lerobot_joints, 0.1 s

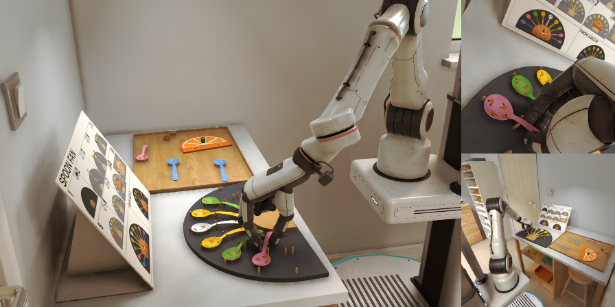R joints -47 22 101 -62 57 78, 559 374 38, 0 0 -100, 96 -29 1, 7, tips 21 52 177, 34 81 178, 9 80 178, -14 60 80, -31 59 72. Torso joints 387. Base. Camera 732 1252 627, -10 -91 -39, -99 12 -2
{"j1.pos": -47.2, "j2.pos": 22.1, "j3.pos": 100.9, "j4.pos": -61.6, "j5.pos": 57.3, "j6.pos": 77.9, "grip.pos": 5, "thumb_x.pos": 21.2, "thumb_y.pos": 52.1, "thumb_z.pos": 176.6, "index_x.pos": 33.9, "index_y.pos": 80.6, "index_z.pos": 177.7, "middle_x.pos": 9.2, "middle_y.pos": 80.4, "middle_z.pos": 177.9, "ring_x.pos": -14.2, "ring_y.pos": 60.3, "ring_z.pos": 79.9, "little_x.pos": -31.3, "little_y.pos": 59.2, "little_z.pos": 71.9, "t1.pos": 387.0, "forward.pos": 0.0, "left.pos": 0.0, "turn_left.pos": 0.0}

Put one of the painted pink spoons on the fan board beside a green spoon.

{"j1.pos": -47.2, "j2.pos": 22.4, "j3.pos": 101.0, "j4.pos": -61.7, "j5.pos": 57.1, "j6.pos": 78.3, "grip.pos": 0, "thumb_x.pos": 21.5, "thumb_y.pos": 61.1, "thumb_z.pos": 174.1, "index_x.pos": 32.5, "index_y.pos": 77.1, "index_z.pos": 176.5, "middle_x.pos": 8.2, "middle_y.pos": 75.5, "middle_z.pos": 175.4, "ring_x.pos": -14.4, "ring_y.pos": 60.5, "ring_z.pos": 79.9, "little_x.pos": -30.8, "little_y.pos": 59.2, "little_z.pos": 71.7, "t1.pos": 387.0, "forward.pos": 0.0, "left.pos": -0.1, "turn_left.pos": 0.0}
